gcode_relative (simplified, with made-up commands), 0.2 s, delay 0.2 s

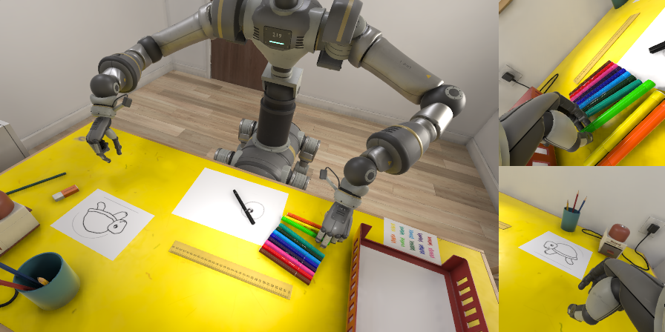R 654 -346 811, 0 34 -94, 100 -8 -3, 15, tips 13 20 104, 13 60 106, 5 36 62, -8 34 56, -18 33 50. L 636 306 765, 0 0 -100, -99 14 0, 7, tips 12 -30 105, 20 -49 106, 5 -50 105, -8 -34 48, -18 -34 43. Camera 1059 207 1330, -71 -21 -67, -36 93 9

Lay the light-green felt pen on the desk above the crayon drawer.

T1 G91 G1 X0.0 Y0.0 Z0.0 A0.0 B0.0 C0.0 S15.1
T2 G91 G1 X1.8 Y-30.3 Z11.9 A0.0 B0.0 C0.0 S0.0
